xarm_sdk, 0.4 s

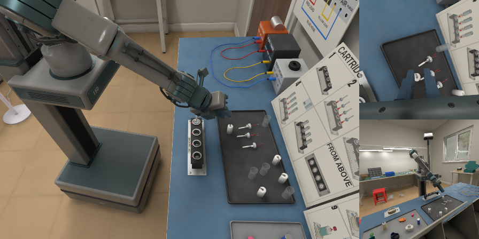R 633 -57 87, 58 34 -74, 81 -13 58, 16. Base. Camera 617 -579 652, -18 63 -76, 97 22 -4
arm.set_servo_cartesian([632.5, -57.3, 87.5, 142.0, -20.5, 96.1])
arm.set_gripper_position(126)
base.move(0.0, 0.0, 0.0)

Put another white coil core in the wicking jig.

arm.set_servo_cartesian([655.2, -50.5, 80.6, 158.7, -33.2, 59.5])
